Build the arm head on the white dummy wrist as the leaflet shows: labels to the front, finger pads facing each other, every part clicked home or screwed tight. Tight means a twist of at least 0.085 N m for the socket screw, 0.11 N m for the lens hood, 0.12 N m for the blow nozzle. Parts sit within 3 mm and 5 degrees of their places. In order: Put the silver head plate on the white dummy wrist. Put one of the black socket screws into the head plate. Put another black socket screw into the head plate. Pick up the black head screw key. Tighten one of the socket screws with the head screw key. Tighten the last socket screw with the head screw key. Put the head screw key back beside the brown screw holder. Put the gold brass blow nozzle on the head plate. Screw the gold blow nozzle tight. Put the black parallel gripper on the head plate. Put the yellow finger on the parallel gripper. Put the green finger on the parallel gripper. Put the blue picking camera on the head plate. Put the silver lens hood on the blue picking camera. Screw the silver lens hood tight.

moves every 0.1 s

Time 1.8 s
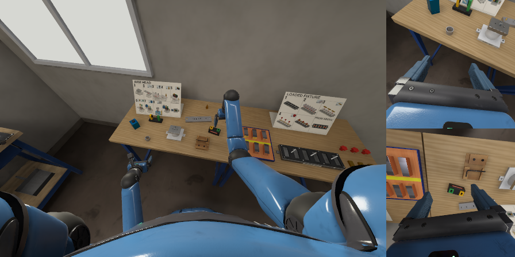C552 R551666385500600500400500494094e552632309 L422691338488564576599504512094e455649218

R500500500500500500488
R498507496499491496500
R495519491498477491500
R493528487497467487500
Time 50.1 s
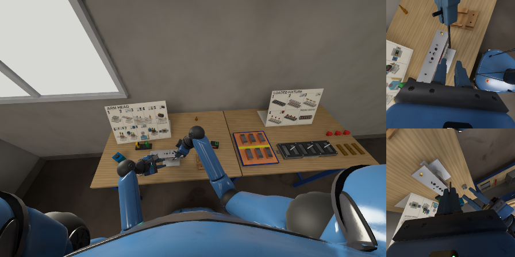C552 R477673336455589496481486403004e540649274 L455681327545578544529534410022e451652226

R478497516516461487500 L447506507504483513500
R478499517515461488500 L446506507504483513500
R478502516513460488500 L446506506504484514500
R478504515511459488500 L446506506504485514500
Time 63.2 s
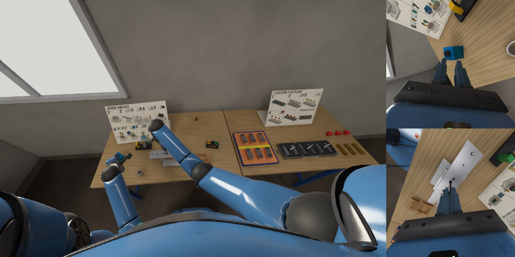C552 R457682351501600501431500573004e512631293 L385687334460571558542571443022e453653233

R501502500500558500500
R500502500500559500500
R500502500500559500500
R500502499501559500500
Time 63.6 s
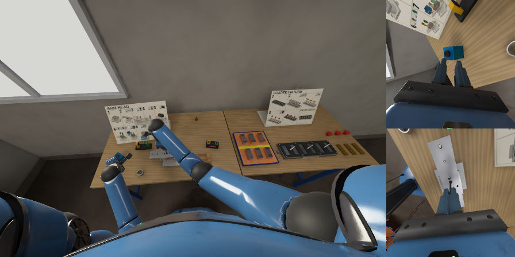C552 R457683351501600500512500599004e511630294 L385687334460571558542571443022e453653233

R500501499501555500500
R500497500500534500500
R500494500500509500500
R500494500500479500500
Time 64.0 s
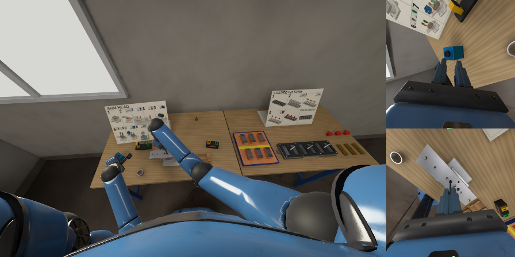C552 R457681350501600500545499589004e512630293 L385687334460571558542571443022e453653233

R501497500500455500500
R501499500500445500500
R500500500499444500500
R500500500499444500500
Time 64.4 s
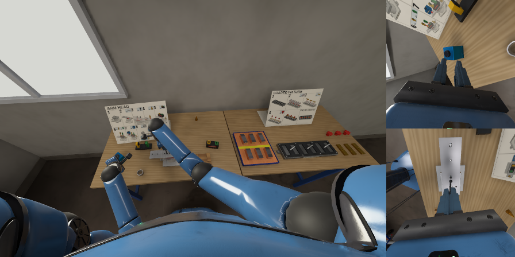C552 R457681351501600500466500594004e512630293 L385687334460571558542571443022e453653233

R500499501500443500500
R500500500500443500500
R499500500500444500500
R500500499500443500500
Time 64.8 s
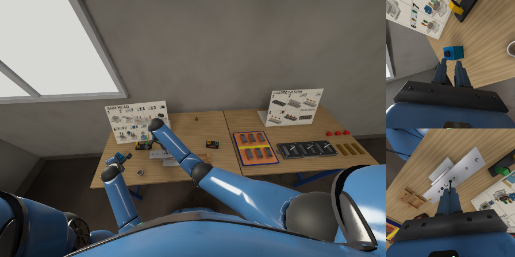C552 R457681351500600501407500536004e512631293 L385687334460571558542571443022e453653233

R500499499500443500500
R500499500500443500500
R500500500500444500500
R500500500500444499500
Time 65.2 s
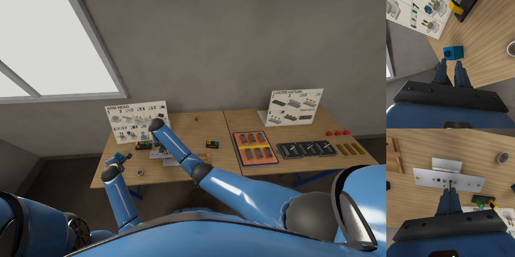C552 R457681351499600501407500462004e512631293 L385687334460571558542571443022e453653233

R500500500500443499500
R499499500500443500500
R500499500500443500500
R500499499500443500500
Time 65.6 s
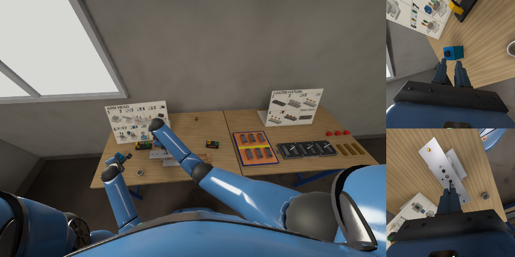C552 R457681351499600501479500402004e512631293 L385687334460571558542571443022e453653233

R500500499500443500500
R500500500500443500500
R501500500500444499500
R501500500500444499500
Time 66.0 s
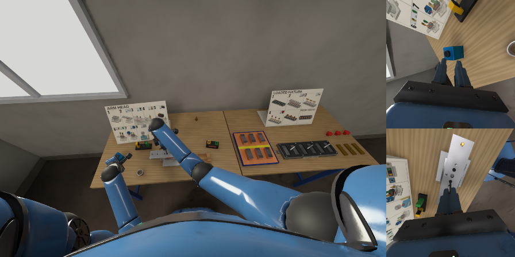C552 R457681351500600500551500414004e512631293 L385687334460571558542571443022e453653233

R500500499500443500500
R500499499500443500500
R500500500500446500500
R500501500500460500500
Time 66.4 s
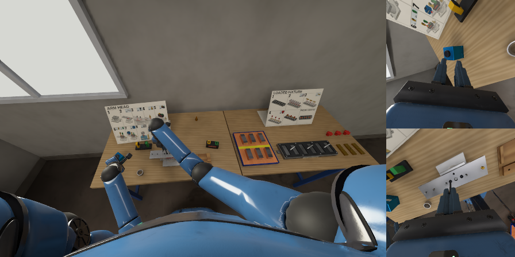C552 R457681350500600500598500481004e512630293 L385687334460571558542571443022e453653233

R500502500500477500500
R500504500500490500500
R501506500500497500500
hold
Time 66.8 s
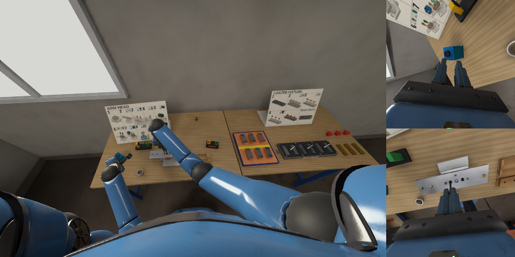C552 R457682351500600500600500503004e512630293 L385687334460571558542571443022e453653233

R500502500500500500500
hold
hold
R500502500500525500500
R500502500500549500500
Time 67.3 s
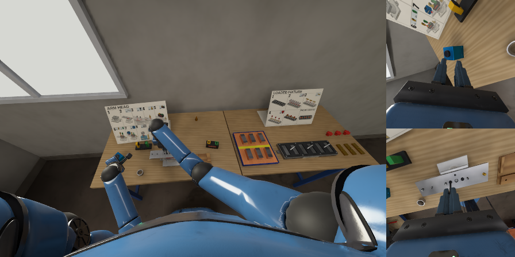C552 R457683351500600500599500489004e512630294 L385687334460571558542571443022e453653233

R500502500500558500500
R500502500500559500500
R500502500500559500500
R500502500501559500500
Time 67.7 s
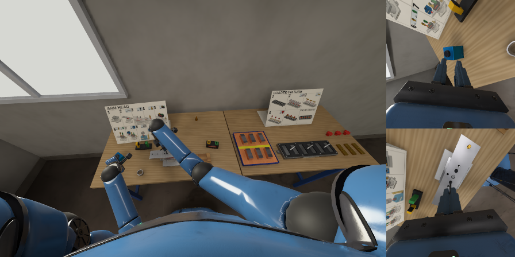C552 R457683351500600500556500417004e512631293 L385687334460571558542571443022e453653233

R500502500501559500500
R500502500500559501500
R500502500500559501500
R500502500500559500500
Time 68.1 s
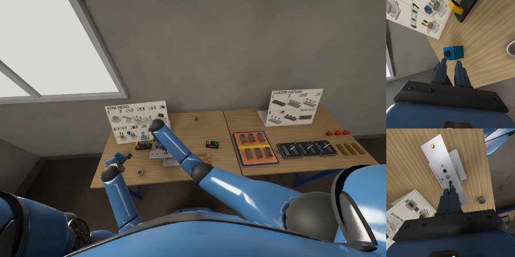C552 R457683351499600501471501404004e512631293 L385687334460571558542571443022e453653233

R500502500500559500500
R500502500500559500500
R500502500500559501500
R501502500500559501500
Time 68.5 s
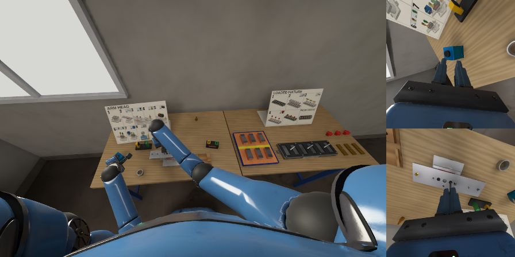C552 R457683351500600501413501451004e512631293 L385687334460571558542571443022e453653233

R501502500500560500500
R500502500500559500500
R500502500500559500500
R500502500500559500500
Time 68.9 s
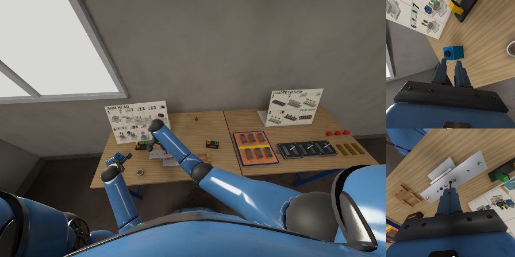C552 R457683351501600501411500546004e512631293 L385687334460571558542571443022e453653233

R501502500500559500500
R501502500500559500500
R501502500500559500500
R500502500501560500500
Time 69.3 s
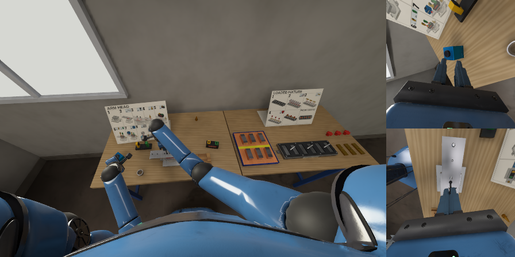C552 R457683351501600500479500598004e512630293 L385687334460571558542571443022e453653233

R500502499501560500500
R500501499500555500500
R500497500500534500500
R500494500500509500500
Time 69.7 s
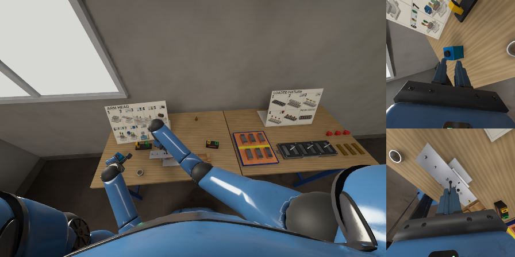C552 R457683350501600500550500587004e512630293 L385687334460571558542571443022e453653233

R500493500500479500500
R501497500500455500500
R501499500500445500500
R500500500500444500500
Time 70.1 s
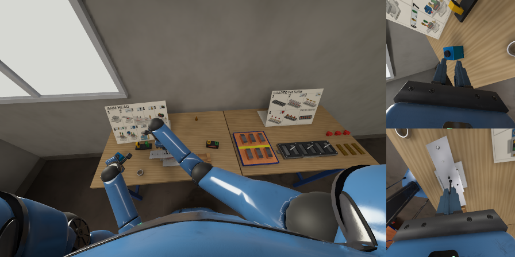C552 R457681351501600500508500600004e512631293 L385687334460571558542571443022e453653233

R499500500500444500500
R500500500500443500500
R500499500500443500500
R500499500500443499500
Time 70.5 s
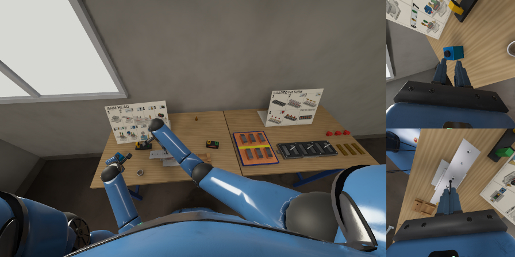C552 R457681351500600501423499564004e512631293 L385687334460571558542571443022e453653233

R500500500500443499500
R500500500499443500500
R500500500499444500500
R500499500500443500500
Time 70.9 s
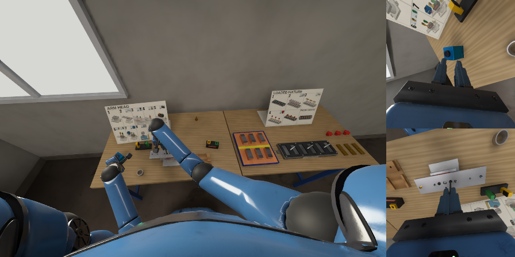C552 R457681351500600501400500493004e512631293 L385687334460571558542571443022e453653233

R500499499500443500500
R500500499500443500500
R500500500500444500500
R500500500500444499500
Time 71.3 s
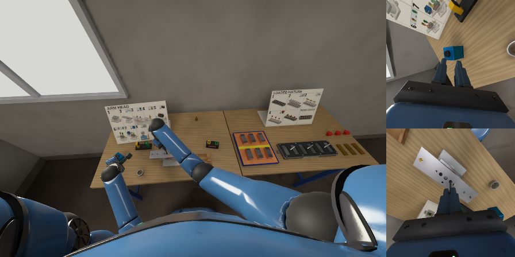C552 R457681351499600501440500420004e512631293 L385687334460571558542571443022e453653233

R500499500500443500500
R500500499500443500500
R500500499500443500500
R500500500500443500500
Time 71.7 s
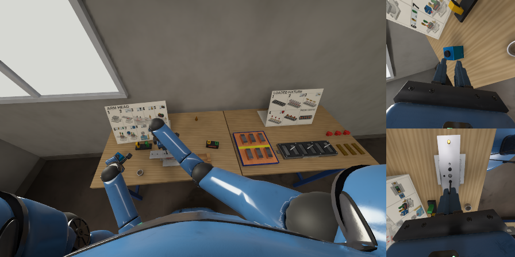C552 R457681350499600500532500405004e512631293 L385687334460571558542571443022e453653233

R500499500500443500500
R500499500500444500500
R500500500500444500500
R501500500500446500500
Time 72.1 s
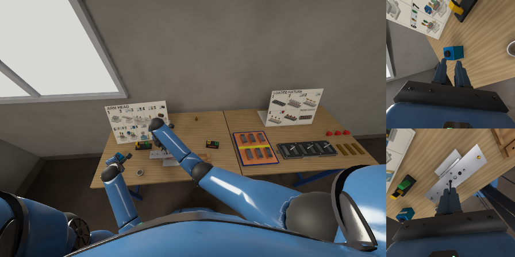C552 R457681351500600499588500452004e512630293 L385687334460571558542571443022e453653233

R501501499500460500500
R500502499500477500500
R500504500500489500500
R500506500
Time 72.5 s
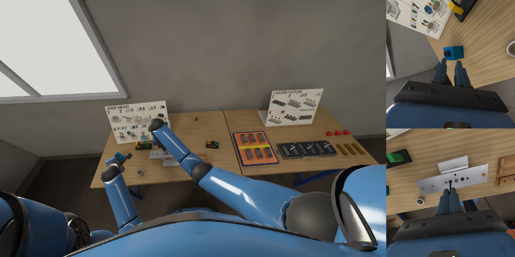C552 R457682350500600499600500503004e512630293 L385687334460571558542571443022e453653233

hold
hold
R500502500500525500500
R500502500500549500500
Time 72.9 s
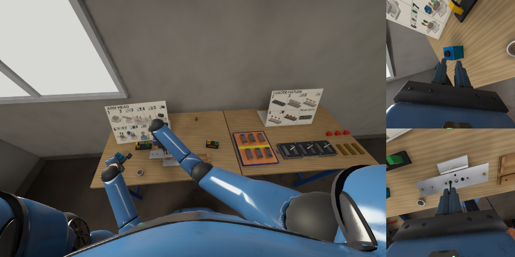C552 R457683351500600500599500489004e512630294 L385687334460571558542571443022e453653233

R500502500500558500500
R500502500500559500500
R500502500500559500500
R500502500500559500500
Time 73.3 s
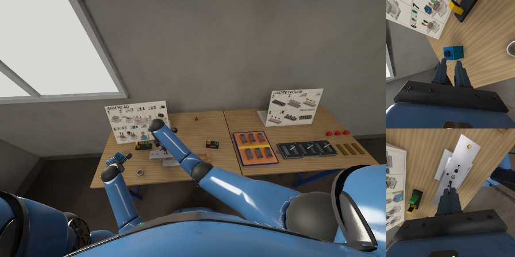C552 R457683351500600500556500417004e512631293 L385687334460571558542571443022e453653233

R500502500500559500500
R500502500500559500500
R500502500500559500500
R500502500500559500500
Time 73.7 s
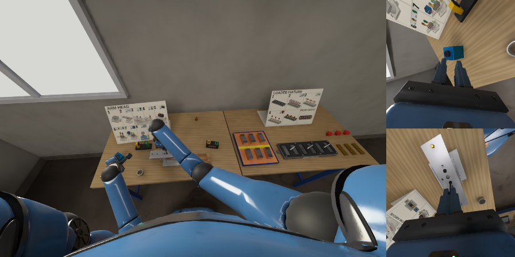C552 R457683351500600500471500404004e512631293 L385687334460571558542571443022e453653233

R500502500500559500500
R501502500500559500500
R501502500501559500500
R501502500501559500500
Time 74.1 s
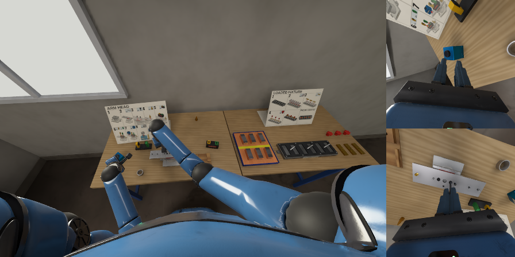C552 R457683351500600501408500461004e512631293 L385687334460571558542571443022e453653233

R500502500500560500500
R500502500500559501500
R501502500500559501500
R501502500500559500500
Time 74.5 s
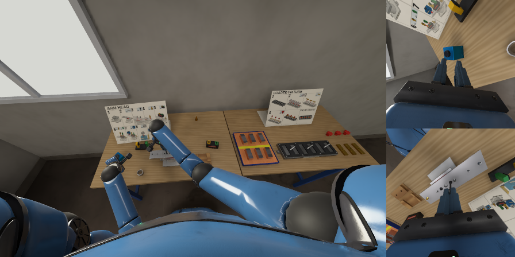C552 R457683351500600501407500536004e512631293 L385687334460571558542571443022e453653233

R500502500500559500500
R500502500500559500500
R500502500500559500500
R500502500500559500500
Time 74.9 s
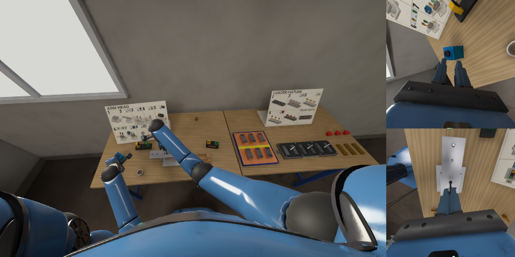C552 R457683351501600500469500595004e512630293 L385687334460571558542571443022e453653233

R500502500500559500500
R500501499501556500500
R500497499501535500500
R500493500500509500500
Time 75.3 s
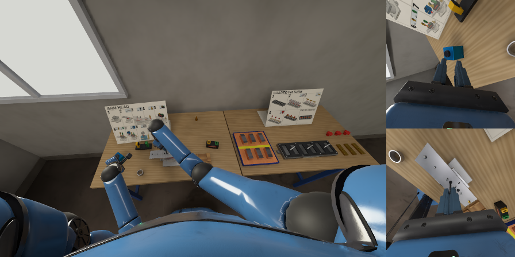C552 R457683350501600500550499587004e512631293 L385687334460571558542571443022e453653233

R500493500499479500500
R501497500500455500500
R501500500500445500500
R500500500500444500500
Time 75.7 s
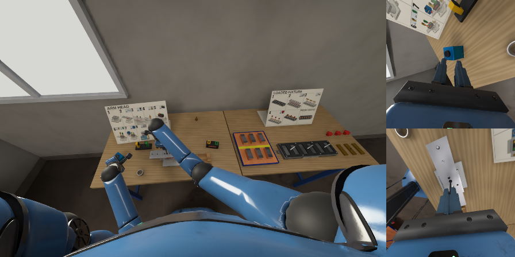C552 R457681351501600500498500600004e512631293 L385687334460571558542571443022e453653233

R500500500500444500500
R500500500500443500500
R500500500500443500500
R500499500499444500500
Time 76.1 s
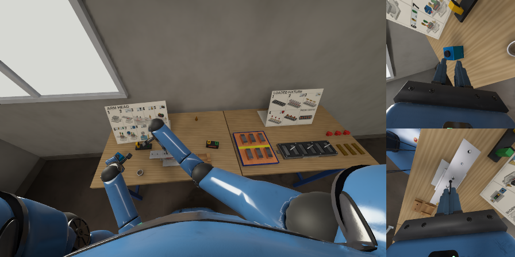C552 R457681351500600501423499564004e512631293 L385687334460571558542571443022e453653233

R500499500500443499500
R500499500500443500500
R499500500500443500500
R500500500500444500500
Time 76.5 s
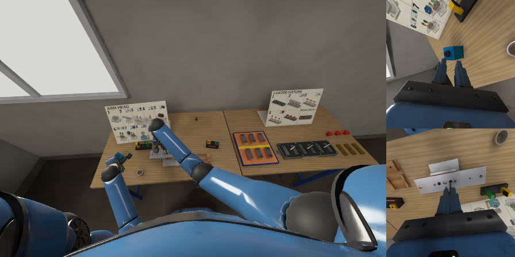C552 R457681351500600501401500483004e512631293 L385687334460571558542571443022e453653233

R500500500500443499500
R500500500500443499500
R500499499500443500500
R500499499499443500500
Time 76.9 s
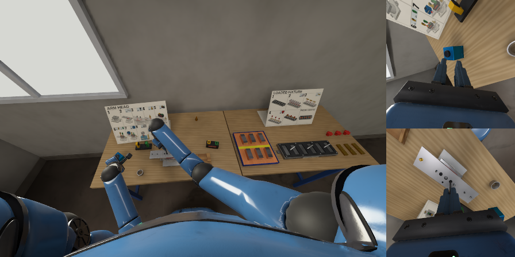C552 R457681351500600501440501420004e512631293 L385687334460571558542571443022e453653233

R500500499500444500500
R500500500500444500500
R500500500500443500500
R500499500500443500500
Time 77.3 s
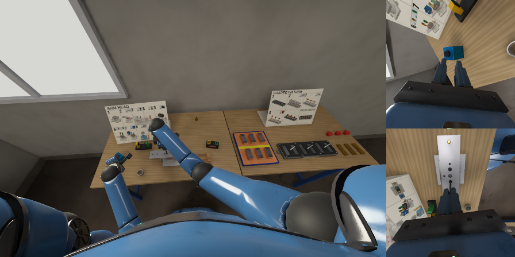C552 R457681351499600500521500402004e512631293 L385687334460571558542571443022e453653233

R500500499500443500500
R500500500500443500500
R501499500500444500500
R501499500500446500500
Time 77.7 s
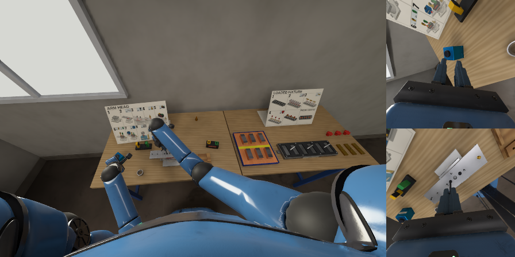C552 R457681351500600499593500462004e512630293 L385687334460571558542571443022e453653233

R500501500500460500500
R500502500500477500500
R500505499500489500500
R500507499
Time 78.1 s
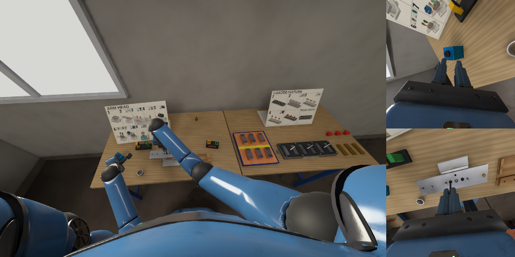C552 R457682351500600499600500503004e512630293 L385687334460571558542571443022e453653233

hold
hold
R500502500500525500500
R500502500500550500500
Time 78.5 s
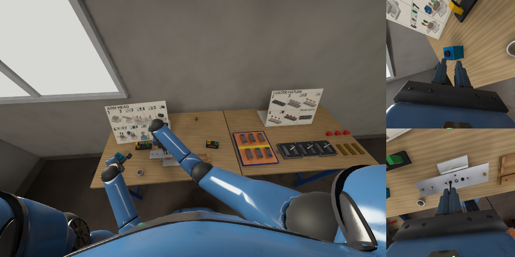C552 R457683351500600500599500489004e512630294 L385687334460571558542571443022e453653233

R500502500500559500500
R500502500500560500500
R500502500500560500500
R500502500500560500500
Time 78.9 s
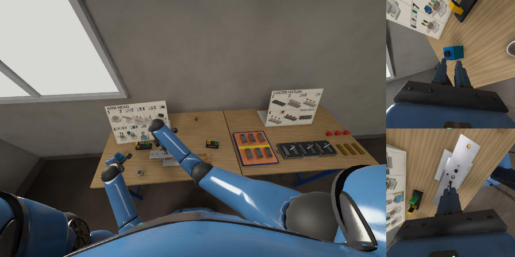C552 R457683351500600500554500416004e512631293 L385687334460571558542571443022e453653233

R500502500500560500500
R500502500500560500500
R500502500500560500500
R500502500500560500500
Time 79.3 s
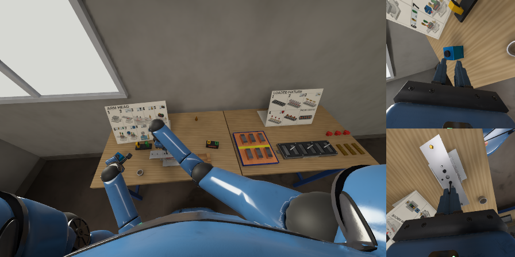C552 R457683351500600500469500405004e512631293 L385687334460571558542571443022e453653233

R501502500500560500500
R501502500501559500500
R501502500500560500500
R500502500500560500500
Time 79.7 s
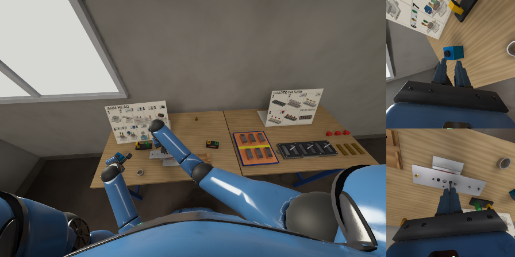C552 R457683351500600501406500465004e512631293 L385687334460571558542571443022e453653233

R500502500500560500500
R501502500500560500500
R501502500500560501500
R501502500501560500500
